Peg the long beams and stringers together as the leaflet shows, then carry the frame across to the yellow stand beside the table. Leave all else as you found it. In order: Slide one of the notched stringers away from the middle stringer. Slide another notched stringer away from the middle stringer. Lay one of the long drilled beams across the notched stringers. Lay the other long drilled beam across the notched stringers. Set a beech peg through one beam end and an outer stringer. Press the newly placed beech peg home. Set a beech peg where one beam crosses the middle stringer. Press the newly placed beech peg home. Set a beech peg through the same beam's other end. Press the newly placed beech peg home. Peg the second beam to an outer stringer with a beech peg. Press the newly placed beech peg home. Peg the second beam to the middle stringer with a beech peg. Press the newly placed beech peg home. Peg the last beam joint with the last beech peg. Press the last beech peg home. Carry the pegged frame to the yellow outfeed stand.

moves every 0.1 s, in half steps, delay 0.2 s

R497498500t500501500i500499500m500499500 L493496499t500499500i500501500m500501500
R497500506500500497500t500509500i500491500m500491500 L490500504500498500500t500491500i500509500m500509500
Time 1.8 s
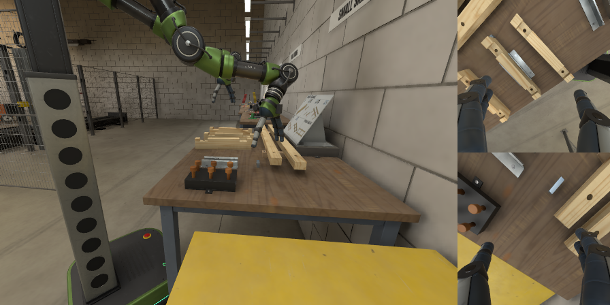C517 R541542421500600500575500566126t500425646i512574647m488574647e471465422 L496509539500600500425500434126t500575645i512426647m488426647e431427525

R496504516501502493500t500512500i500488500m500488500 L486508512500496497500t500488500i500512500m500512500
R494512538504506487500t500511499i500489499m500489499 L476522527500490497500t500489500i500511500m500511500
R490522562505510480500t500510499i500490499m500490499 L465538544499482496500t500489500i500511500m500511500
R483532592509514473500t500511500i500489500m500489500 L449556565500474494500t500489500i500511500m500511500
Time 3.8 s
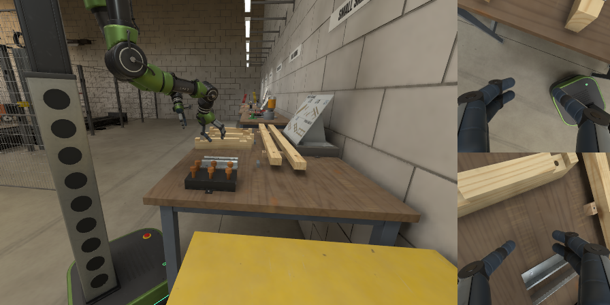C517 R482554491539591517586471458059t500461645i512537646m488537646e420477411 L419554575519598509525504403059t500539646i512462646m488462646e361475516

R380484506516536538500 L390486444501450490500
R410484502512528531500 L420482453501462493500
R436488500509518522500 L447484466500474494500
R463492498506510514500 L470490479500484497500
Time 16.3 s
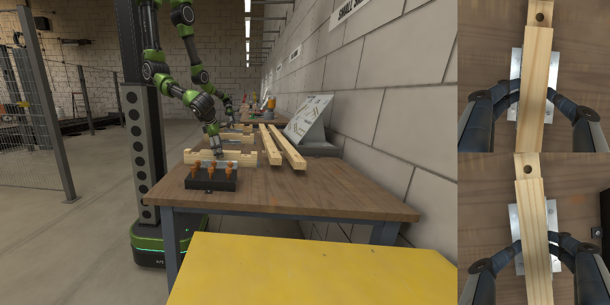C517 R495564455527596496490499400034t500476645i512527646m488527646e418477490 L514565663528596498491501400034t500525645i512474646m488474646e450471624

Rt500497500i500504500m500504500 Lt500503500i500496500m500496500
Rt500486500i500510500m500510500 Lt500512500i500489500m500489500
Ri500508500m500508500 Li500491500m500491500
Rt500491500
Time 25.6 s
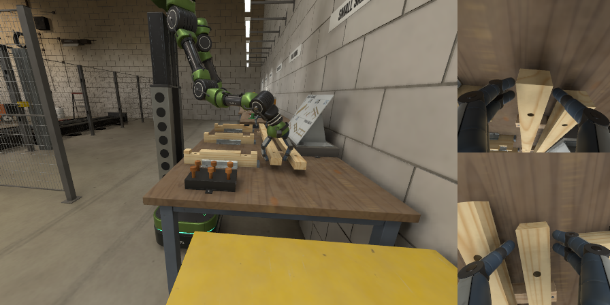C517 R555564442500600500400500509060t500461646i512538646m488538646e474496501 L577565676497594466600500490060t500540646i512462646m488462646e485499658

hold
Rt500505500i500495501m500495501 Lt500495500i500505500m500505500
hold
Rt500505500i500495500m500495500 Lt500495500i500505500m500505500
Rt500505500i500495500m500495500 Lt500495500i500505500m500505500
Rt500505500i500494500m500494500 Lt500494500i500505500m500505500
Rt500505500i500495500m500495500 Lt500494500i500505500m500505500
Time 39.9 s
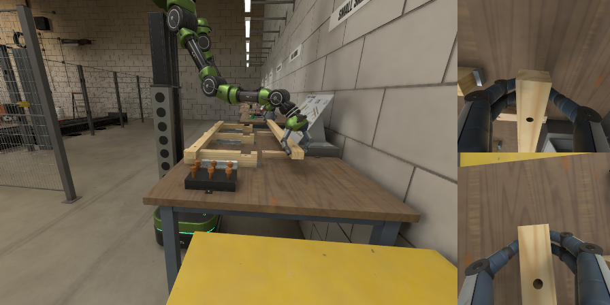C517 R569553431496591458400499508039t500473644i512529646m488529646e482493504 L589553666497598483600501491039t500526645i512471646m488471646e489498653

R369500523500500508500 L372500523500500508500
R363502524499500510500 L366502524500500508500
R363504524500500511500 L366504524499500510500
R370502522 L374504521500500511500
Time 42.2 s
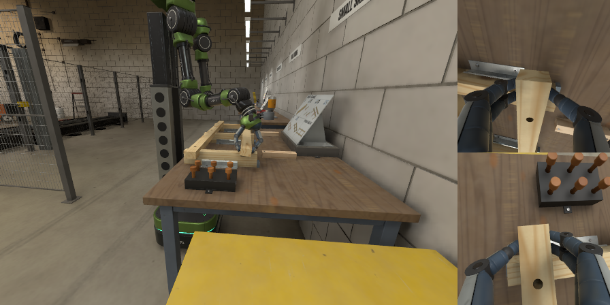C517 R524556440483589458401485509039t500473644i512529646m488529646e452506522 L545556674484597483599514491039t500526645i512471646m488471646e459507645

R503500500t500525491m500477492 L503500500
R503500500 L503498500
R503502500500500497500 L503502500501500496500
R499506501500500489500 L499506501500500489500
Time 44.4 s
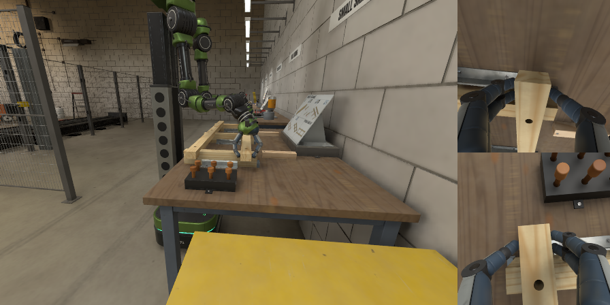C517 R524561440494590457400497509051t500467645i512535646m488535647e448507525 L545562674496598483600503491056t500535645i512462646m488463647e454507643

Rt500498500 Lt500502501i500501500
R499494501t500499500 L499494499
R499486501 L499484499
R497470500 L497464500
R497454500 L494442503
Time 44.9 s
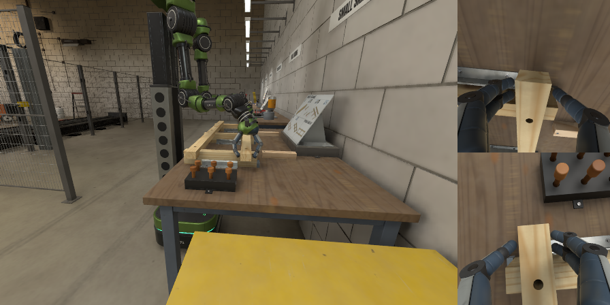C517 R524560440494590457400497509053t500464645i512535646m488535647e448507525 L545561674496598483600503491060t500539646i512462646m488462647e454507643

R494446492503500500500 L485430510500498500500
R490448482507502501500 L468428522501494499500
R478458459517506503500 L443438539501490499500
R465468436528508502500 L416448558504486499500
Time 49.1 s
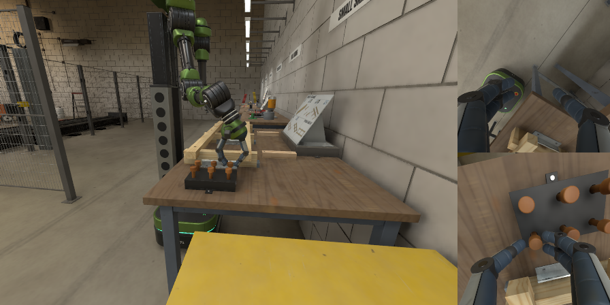C517 R508559411493600501402493521022t500480645i512520646m488519646e459497492 L458541739500600500591500542060t500539646i512462646m488462647e451507649

Rt500505500i500495500m500496500
Rt500499500i500495500m500495500
Rt500509496i500493497m500493497
Rt500520490i500487494m500486494
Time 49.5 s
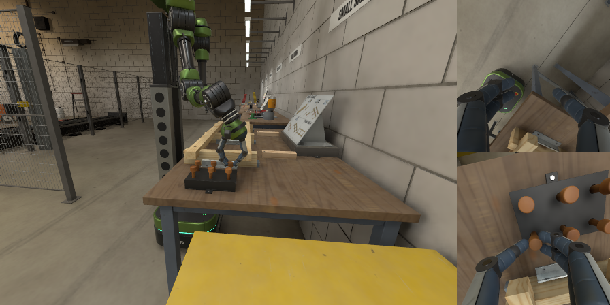C517 R508559411493600501402493521014t500484646i512515647m488516647e459497492 L458541739500600500591500542060t500539646i512462646m488462647e451507649

Rt500528485i500482491m500481491
Rt500525487
R497486500i500482492m500480491
R499470501
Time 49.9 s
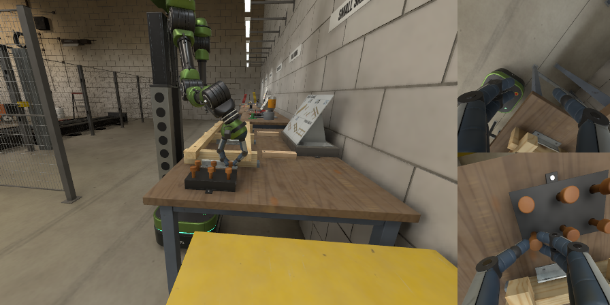C517 R507559411493600501402493521010t500487644i512513646m488515646e459497492 L458541739500600500591500542060t500539646i512462646m488462647e451507649

R499442501
R500420508
R503408531501496499500
R505412561501490499500
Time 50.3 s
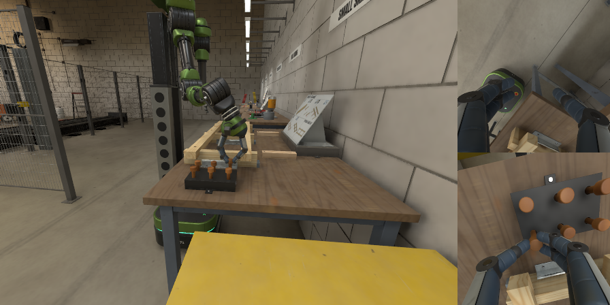C517 R507553411493600501402493521010t500487644i512513646m488515646e459497493 L458541739500600500591500542060t500539646i512462646m488462647e451507649

R510428602500482500500
R515444634500478500500
R518462660500474500500
R518476668503472500500
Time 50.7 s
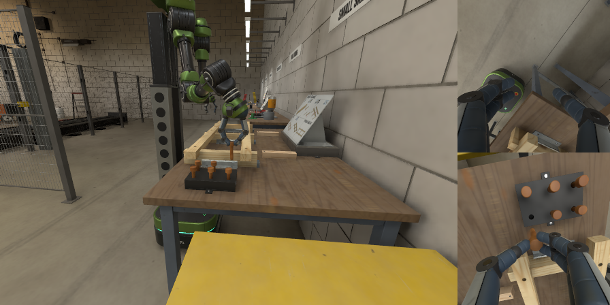C517 R509539422493600500401493514010t500487644i512513646m488515646e457501502 L458541739500600500591500542060t500539646i512462646m488462647e451507649

R520488672503472500500
R519494671503472500500
R520498672501472501500
R519500671501470501500
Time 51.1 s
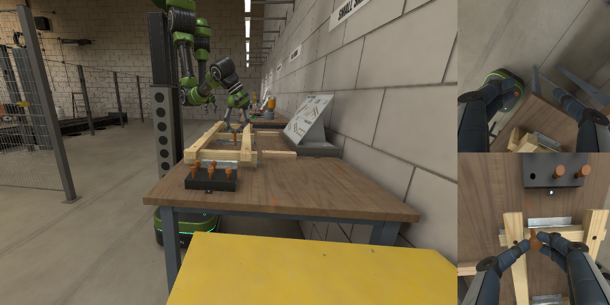C517 R513535450493600499400493498010t500487644i512513646m488515646e451506519 L458541739500600500591500542060t500539646i512462646m488462647e451507649

R520500672503470500500
R519500671503470500500
R520500672501472499500
R519502671501472499500
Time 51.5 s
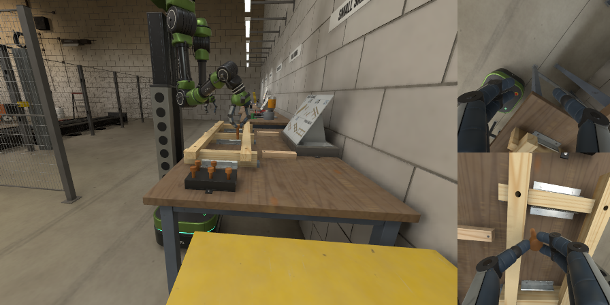C517 R517535479493600498402493481010t500487644i512513646m488515646e441507532 L458541739500600500591500542060t500539646i512462646m488462647e451507649

R519502671503472500500
R519502671503470500500
R521502671504470499500
R521502671504472499500t500523489m500479490
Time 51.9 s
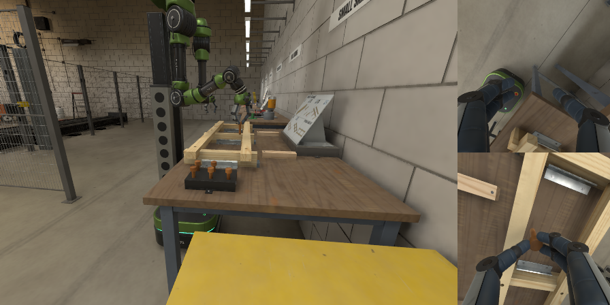C517 R521535508493600496406492465010t500487644i512513646m488515646e432506535 L458541739500600500591500542060t500539646i512462646m488462647e451507649

R521500671504472499500
R520500672503472500500
R520500672501472499500
R520502672503472500500
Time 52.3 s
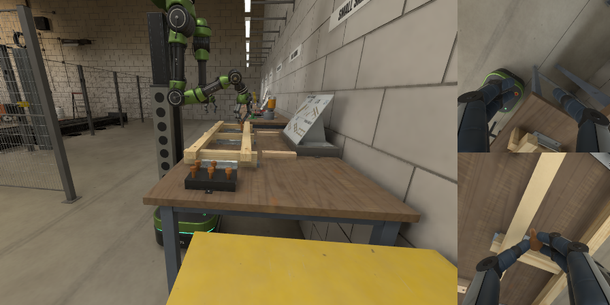C517 R525535537494600496414493450010t500487644i512513646m488515646e432507531 L458541739500600500591500542060t500539646i512462646m488462647e451507649

R520502672503470500500
R520502672503470500500
R520500672503470500500
R520500672503472500500
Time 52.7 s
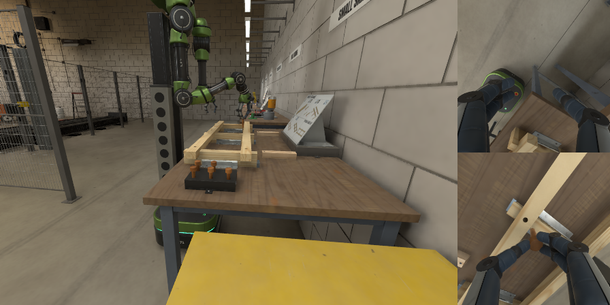C517 R529535566494600495423492436010t500487644i512513646m488515646e443507532 L458541739500600500591500542060t500539646i512462646m488462647e451507649

R520498672503472500500
R520500672503472500500
R520498672503472500500
R519500671503470500500
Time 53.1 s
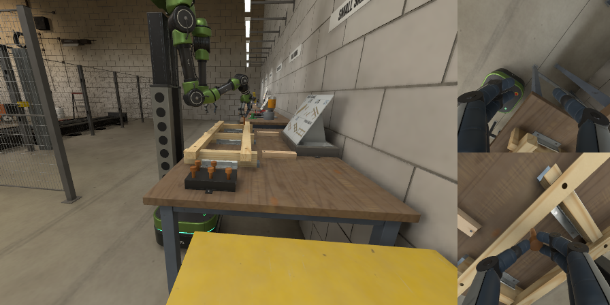C517 R533535595495600494435492424010t500487644i512513646m488515646e457505542 L458542739500600500591500542060t500539646i512462646m488462647e451507649

R519498671504470499500
R519498671504470499500
R519498671503472497500
R517498667501472499500
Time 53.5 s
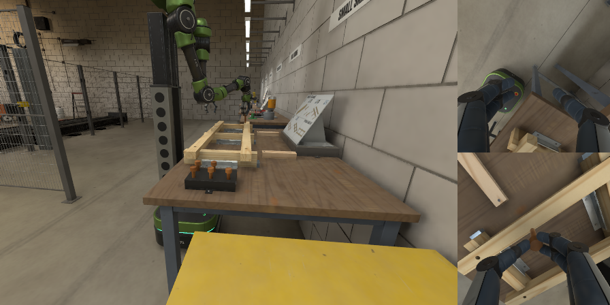C517 R537535625496600494449492414010t500487644i512513646m488515646e470498558 L458542739500600500591500542060t500539646i512462646m488462647e451507649

R515498651503476500500
R512498629503478500500
R510498593503484500500
R505498561
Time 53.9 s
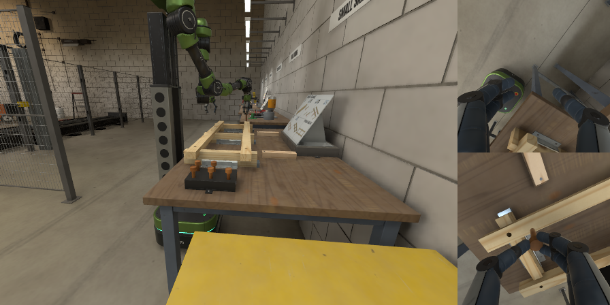C517 R541535652497600493463492407010t500487644i512513646m488515646e480486576 L458542739500600500591500542060t500539646i512462646m488462647e451507649

R502496532503494497500 L497498497
hold
R497498503501498499500
R499498499
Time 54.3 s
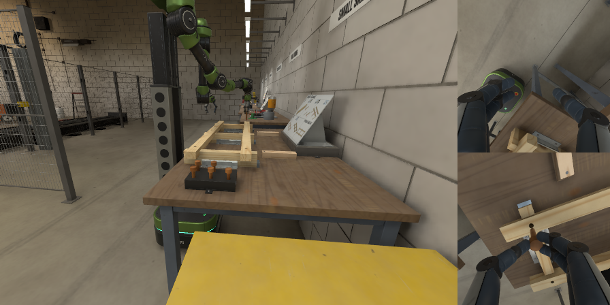C517 R542535663497600493469493405010t500487644i512513646m488515646e483480582 L458542739500600500591500542060t500539646i512462646m488462647e451507649

hold
hold
hold
hold
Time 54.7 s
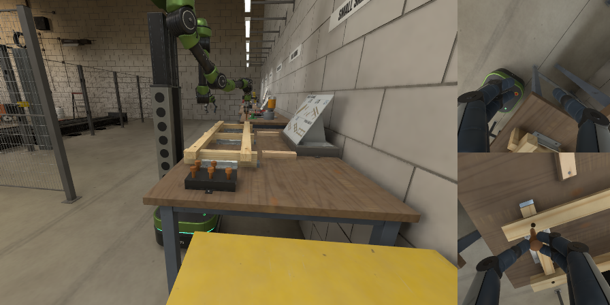C517 R542535663498600494469493405010t500487644i512513646m488515646e483480582 L458542739500600500591500542060t500539646i512462646m488462647e451507649

R497498494t500522489m500478489
hold
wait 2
R499502499
R500506497499500501500
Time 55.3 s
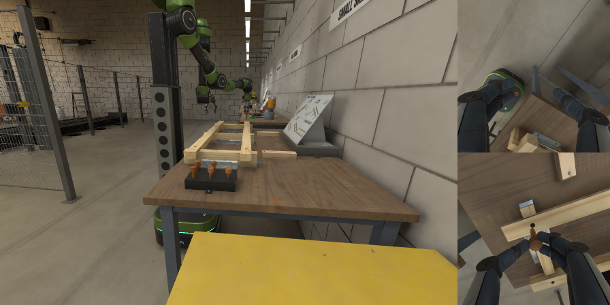C517 R542535662498600494469493405010t500487644i512513646m488515646e483481582 L458542739500600500591500542060t500539646i512462646m488462647e451507649

R504514496496500504500
R506522494494500506500
R506528494
R501530496
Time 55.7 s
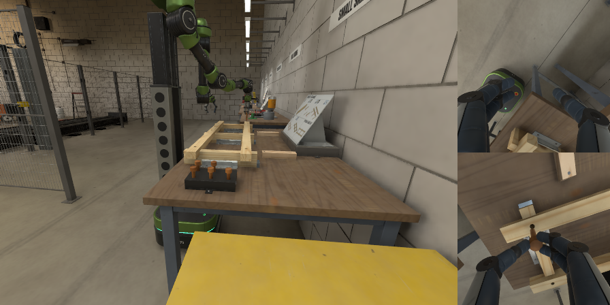C517 R543537662496600492469491405010t500487644i512513646m488515646e484479583 L458542739500600500591500542060t500539646i512462646m488462647e451507649

R500524497
R499516499500500500500
hold
hold
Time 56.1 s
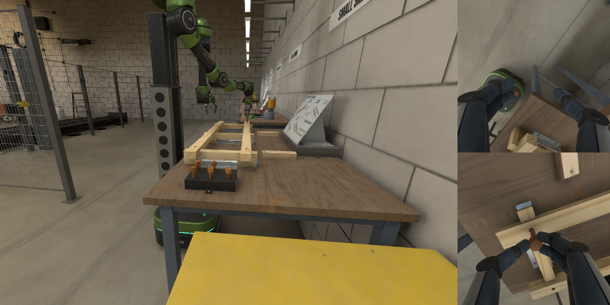C517 R543542662495599491469490405010t500487644i512513646m488515646e485478584 L458542739500600500591500542060t500539646i512462646m488462647e451507649

hold
R497504497
R497514497
R497528497
R497542497
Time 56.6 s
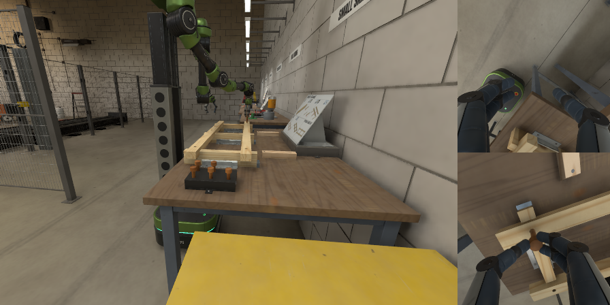C517 R543544662495599491469490405010t500487644i512513646m488515646e486477584 L458542739500600500591500542060t500539646i512462646m488462647e451507649

R497550497
R497554497
R496548496
R496542493
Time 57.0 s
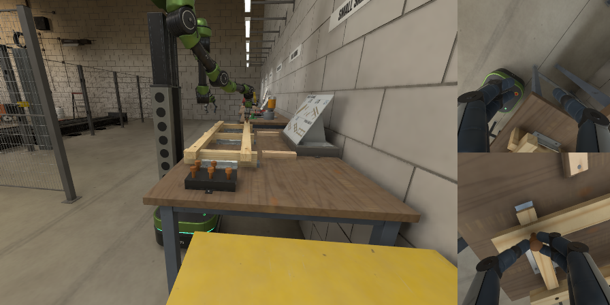C517 R544550662495599491469490405009t500487644i512513645m488515645e487475585 L458541739500600500591500542060t500539646i512462646m488462647e451507649

R497528494
R497518494
hold
Rt500521491i500482492
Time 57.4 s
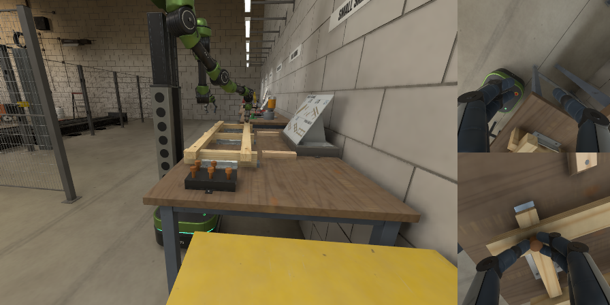C517 R544554662495599491469490405009t500487644i512513646m488515645e488474586 L458542739500600500591500542060t500539646i512462646m488462647e451507649

hold
Rt500516493i500486494m500483492
R497504494t500506498i500495498m500494498
R497500494t500499500i500501500m500501500
R497498494t500498500i500502500m500502500
Rt500497500i500503500m500503500
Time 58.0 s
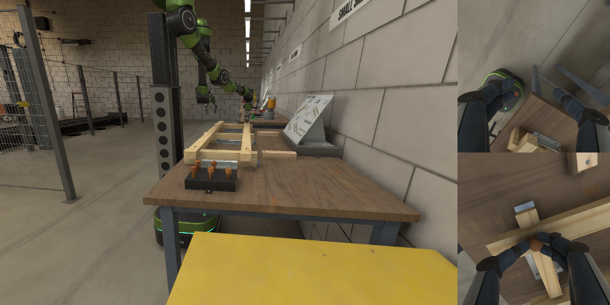C517 R543554662495599491469490405012t500486644i512514646m488516646e487474586 L458542739500600500591500542060t500539646i512462646m488462647e451507649

R496494496t500496500i500504500m500503500
R496486496501500499500t500492500i500507500m500506500
R497474497503500497500t500491501m500504500
R497462497504500496500t500495501i500504501m500502501
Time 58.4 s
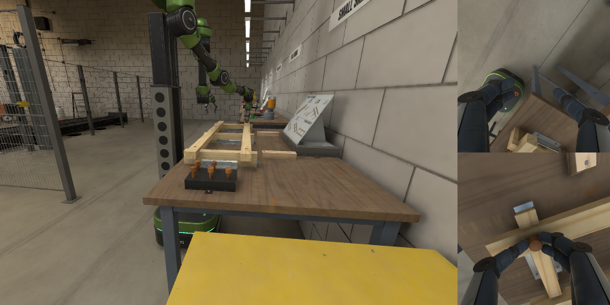C517 R543553662495599491469490405021t500481644i512518646m488521646e487476585 L458542739500600500591500542060t500539646i512462646m488462647e451507649

R493460490504500496500
R488464480
R487480471
R488498466501500499500
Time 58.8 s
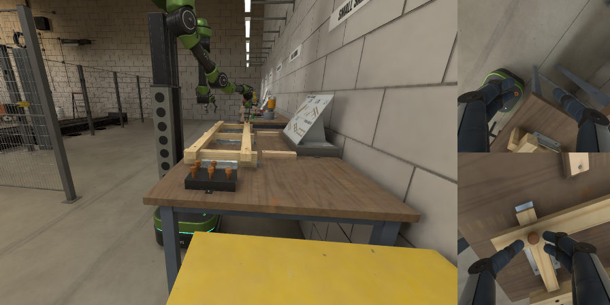C517 R543547661497600493469493405029t500476645i512523647m488523647e483481581 L458542739500600500591500542060t500539646i512462646m488462647e451507649

R490518473
R493530485
R496528493
R497524497
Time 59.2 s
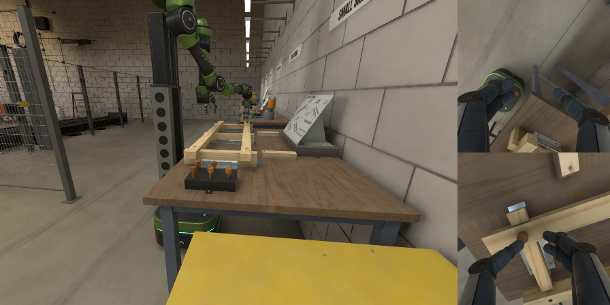C517 R541549656498600494469494405029t500476645i512523647m488523647e481485577 L458542739500600500591500542060t500539646i512462646m488462647e451507649

Rt500499501
R497516494497500500500
Rt500497502
Rt500496502
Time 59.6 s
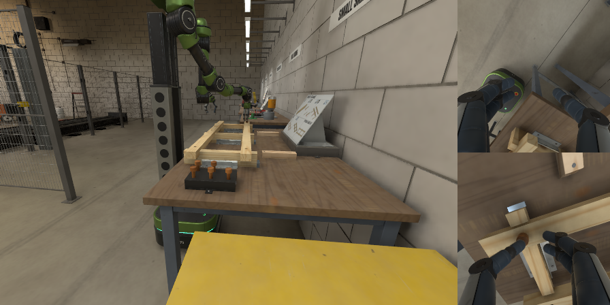C517 R541551657498600495469494405027t500478644i512523647m488523647e481485578 L458542739500600500591500542060t500539646i512462646m488462647e451507649

hold
R497510492t500495502
R497500492
R497486492t500494503
R495466485499502501500
R494446472499504501500
R488444438500512500500t500501499
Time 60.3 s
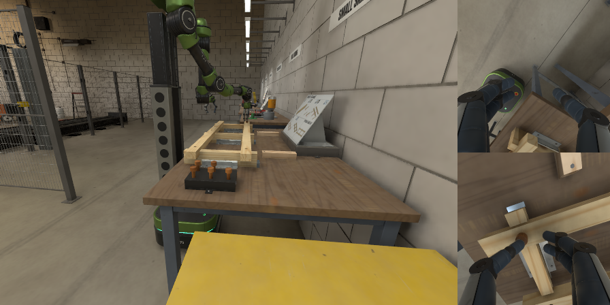C517 R541550656498600494469493405031t500474647i512523647m488523647e480486577 L458542739500600500591500542060t500539646i512462646m488462647e451507649

R480456403500518500500t500503498
R474478369500524500500
R470490349499526501500
R469498339499528501500
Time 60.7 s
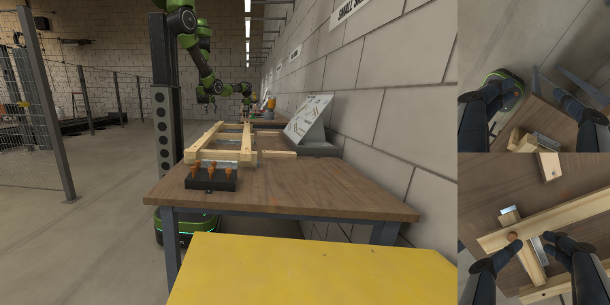C517 R539541645498600494462494408030t500475646i512523647m488523647e474494566 L458542739500600500591500542060t500539646i512462646m488462647e451507649

R467498338497530500500
R466500337497530500500
R466500337497530500500
R467500335499530501500
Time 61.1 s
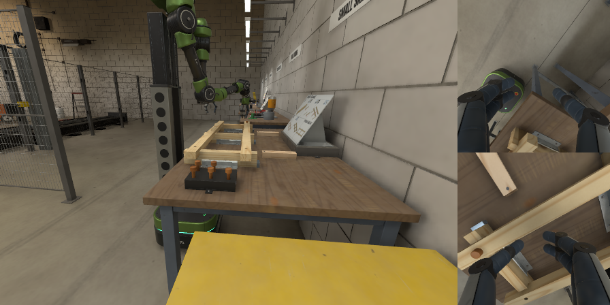C517 R534540619497600495448494415030t500476645i512523647m488523647e461503548 L458542739500600500591500542060t500539646i512462646m488462647e451507649

R469500336499530501500
R469500336499530501500
R469500336497530500500
R467500335497530500500
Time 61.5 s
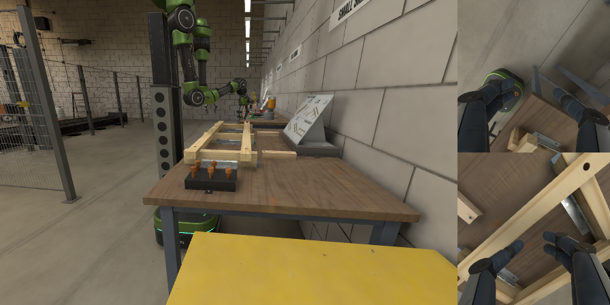C517 R528540591495600496433494426030t500476645i512523647m488523647e447507535 L458542739500600500591500542060t500539646i512462646m488462647e451507649

R467500335497530500500
R467500338500530500500
R469502336500530500500
R469502336497528500500
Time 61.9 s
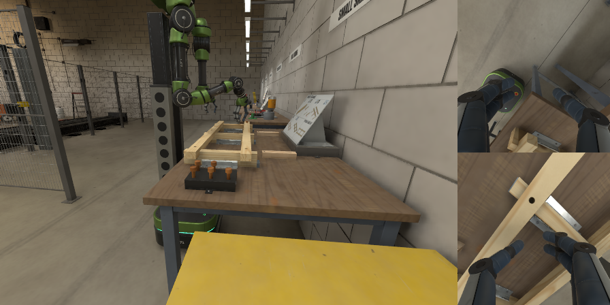C517 R523540563495600496421493439030t500476645i512523647m488523647e431506529 L458542739500600500591500542060t500539646i512462646m488462647e451507649

R469502336497528500500
R469500336497530500500
R469500336497530500500
R469500336497530500500
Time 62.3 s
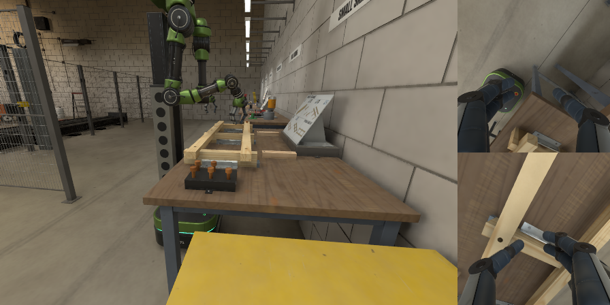C517 R517540536494600498412494453030t500476645i512523647m488523647e421505534 L458542739500600500591500542060t500539646i512462646m488462647e451507649

R469502336497530500500
R470502335497530500500
R470502335499530501500
R470500335499530501500
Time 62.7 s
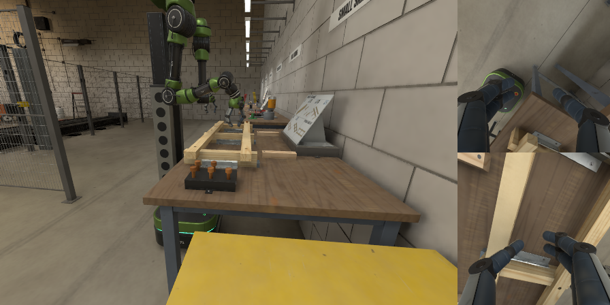C517 R512540508494600499405494469030t500476645i512523647m488523647e425505541 L458542739500600500591500542060t500539646i512462646m488462647e451507649

R470500335499530501500
R469500334497530500500
R467500335497528500500
R467500335497528500500
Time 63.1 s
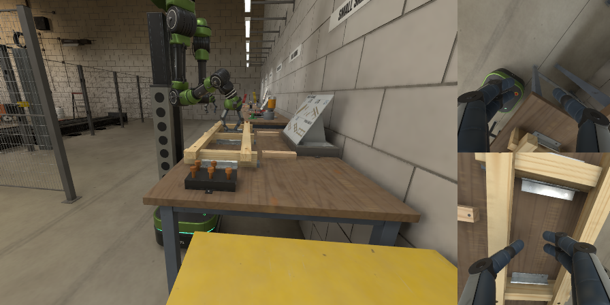C517 R506540481494600500401494487030t500476645i512523647m488523647e437507537 L458542739500600500591500542060t500539646i512462646m488462647e451507649

R467500335499530501500
R469502334499530501500
R470504335499530501500
R470510335497530500500
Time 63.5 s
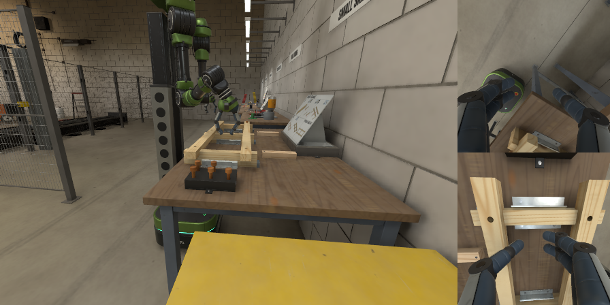C517 R501541453494600501400494504030t500476645i512523647m488523647e446507523 L458541739500600500591500542060t500539646i512462646m488462647e451507649

R470520341497528500500
R471536355497526500500
R475550376497522500500
R483566414497516500500
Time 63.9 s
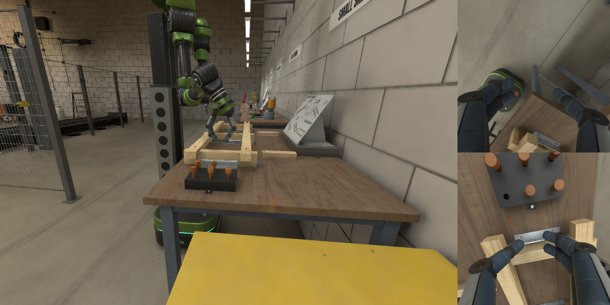C517 R495543426494600503402493521030t500476645i512523647m488523647e451503505 L458541739500600500591500542060t500539646i512462646m488462647e451507649

R489574451497510500500
R495566479
R497550494
R499526499
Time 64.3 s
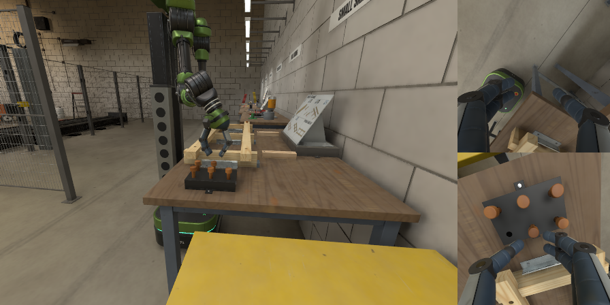C517 R492554412494600503405493530030t500476645i512523647m488523647e452500497 L458541739500600500591500542060t500539646i512462646m488462647e451507649

hold
hold
hold
hold
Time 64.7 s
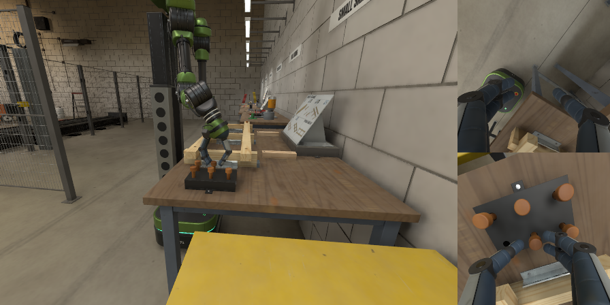C517 R492559411494600502405493530030t500476645i512523647m488523647e452500498 L458541739500600500591500542060t500539646i512462646m488462647e451507649

hold
hold
R500500503
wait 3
Rt500504500i500495500m500496500
Rt500505500m500495500
Rt500505500i500494500m500495500
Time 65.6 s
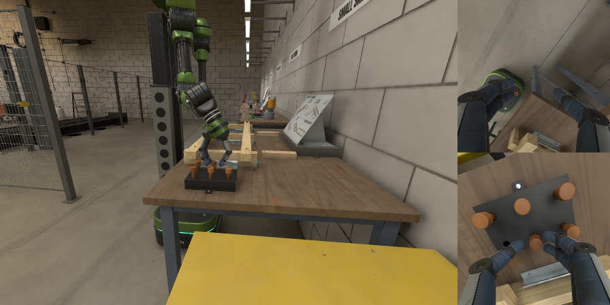C517 R493559412494600502405494530029t500476645i512522647m488522647e452500498 L458541739500600500591500542060t500539646i512462646m488462647e451507649

Rt500505500i500494500m500495500
Rt500505500i500494500m500495500
Rt500505500i500494500m500495500
Rt500501500i500499500m500499500
